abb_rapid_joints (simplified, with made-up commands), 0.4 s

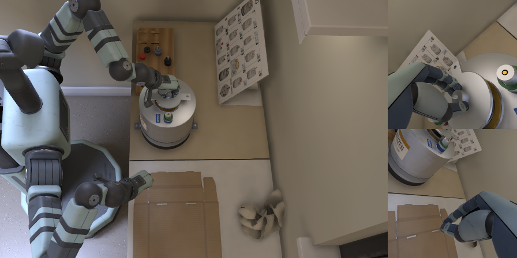R joints 159 78 68 133 78 -26 -60, 360 -265 1048, 0 0 -100, 83 56 0, 0, tips 13 37 104, 14 46 105, 5 37 57, -8 35 50. L joints 146 9 62 106 69 -12 12, 489 55 1039, 1 3 -100, -98 -20 -1, 17, tips 13 -24 104, 20 -53 105, 6 -54 105, -8 -36 47. Torso joints 653. Base. Camera 372 -599 2264, 14 38 -91, 99 -14 9
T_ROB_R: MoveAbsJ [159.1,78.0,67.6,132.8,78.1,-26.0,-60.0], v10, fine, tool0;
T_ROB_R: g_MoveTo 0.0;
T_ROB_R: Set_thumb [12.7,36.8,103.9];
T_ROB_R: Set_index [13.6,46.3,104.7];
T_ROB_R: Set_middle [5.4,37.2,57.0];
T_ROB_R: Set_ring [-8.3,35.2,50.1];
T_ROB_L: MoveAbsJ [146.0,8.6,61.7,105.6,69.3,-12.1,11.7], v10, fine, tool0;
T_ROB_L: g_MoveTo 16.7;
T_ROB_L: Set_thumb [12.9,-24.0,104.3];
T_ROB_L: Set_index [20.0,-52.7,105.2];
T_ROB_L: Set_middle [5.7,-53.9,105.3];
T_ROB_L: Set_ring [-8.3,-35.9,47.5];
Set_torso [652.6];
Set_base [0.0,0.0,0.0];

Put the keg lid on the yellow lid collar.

T_ROB_R: g_MoveTo 0.4;
T_ROB_R: Set_thumb [12.6,39.2,103.0];
T_ROB_R: Set_index [13.8,43.7,103.8];
T_ROB_R: Set_middle [5.4,37.2,57.1];
T_ROB_R: Set_ring [-8.2,35.3,49.6];
T_ROB_L: MoveAbsJ [145.6,8.9,61.5,106.0,69.0,-11.6,11.9], v10, fine, tool0;
T_ROB_L: g_MoveTo 2.0;
T_ROB_L: Set_thumb [14.3,-41.3,98.3];
T_ROB_L: Set_index [19.1,-44.0,102.2];
T_ROB_L: Set_middle [5.2,-44.0,101.3];
T_ROB_L: Set_ring [-8.2,-35.1,48.1];
Set_base [-0.1,-0.2,0.0];
